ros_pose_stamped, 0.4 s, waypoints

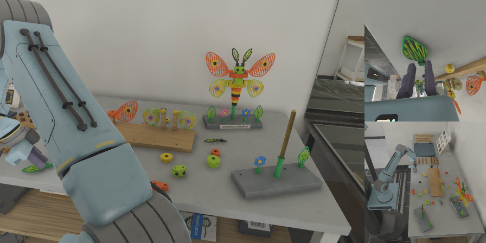R 384 416 25, 21 -44 -87, 90 43 0, 20. Base. Camera -126 -80 464, 88 13 -45, 16 -99 4
pose: {position: {x: 0.3842, y: 0.4158, z: 0.0247}, orientation: {x: 0.517, y: 0.818, z: -0.133, w: 0.212}}
gripper: {position: 0.0196}
base: {forward: 0.0000, left: 0.0000, turn_left: 0.000}

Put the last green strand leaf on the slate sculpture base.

pose: {position: {x: 0.3845, y: 0.4104, z: 0.0168}, orientation: {x: 0.520, y: 0.817, z: -0.135, w: 0.207}}
gripper: {position: 0.0146}
